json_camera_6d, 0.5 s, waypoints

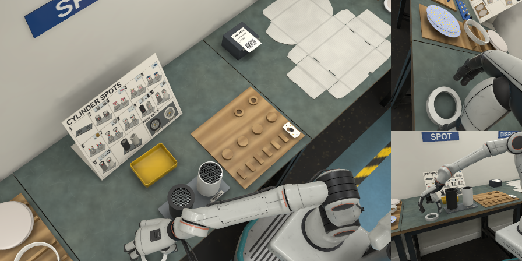R -143 412 1484, -4 44 90, -99 9 -9, 106, tips 22 3 177, 34 130 178, 9 130 178, -14 57 94, -30 55 84. Base. Camera 1566, 4 -45 -89
{"arm": {"position": [-0.143, 0.412, 1.484], "rotation": [0.122, 0.894, -0.431, -0.992, 0.091, -0.092], "gripper": 0.106, "thumb": [0.022, 0.003, 0.177], "index": [0.034, 0.130, 0.178], "middle": [0.009, 0.130, 0.178], "ring": [-0.014, 0.057, 0.094], "little": [-0.030, 0.055, 0.084]}, "base": [0.000, 0.000, 0.000]}

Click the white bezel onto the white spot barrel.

{"arm": {"position": [-0.144, 0.426, 1.512], "rotation": [0.122, 0.894, -0.432, -0.992, 0.091, -0.092], "gripper": 0.106, "thumb": [0.022, 0.003, 0.177], "index": [0.034, 0.130, 0.178], "middle": [0.009, 0.130, 0.178], "ring": [-0.014, 0.057, 0.094], "little": [-0.029, 0.055, 0.084]}, "base": [0.000, 0.000, 0.000]}
